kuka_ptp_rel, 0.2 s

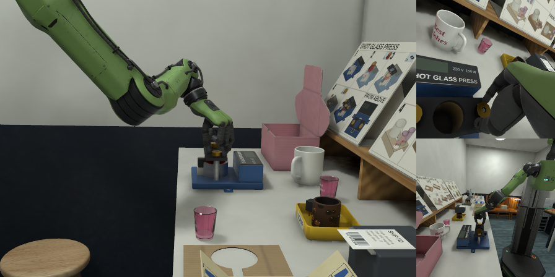R joints 12 37 90 -109 97, 419 -500 101, 0 0 -100, -31 -95 0, 17, tips 14 24 124, 16 68 125, 7 44 70, -10 41 61. Torso joints 779. Base. Camera -750 -719 383, 96 20 -21, 21 -98 2

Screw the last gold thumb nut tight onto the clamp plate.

PTP_REL {A1 -0.08, A2 0.03, A3 0.19, A4 -0.11, A5 0.06}
GRIP(13.3)
SET_thumb({thumb_x -12.0, thumb_y 4.8, thumb_z -0.1})
SET_index({index_x 10.1, index_y -5.3, index_z -0.2})
